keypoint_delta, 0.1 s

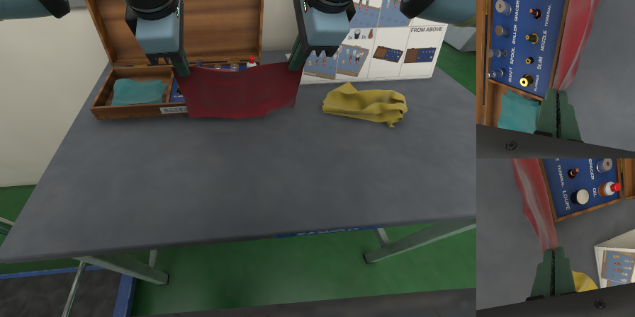R 110 196 380, -8 93 37, -6 -37 93, 2. L -103 198 363, 4 93 36, 6 36 -93, 2. Base. Head -4 53. Camera 353, 0 80 60, 100 0 0

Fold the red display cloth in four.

R500500500500499504501502495 L500500500500498504500501496 B500500500
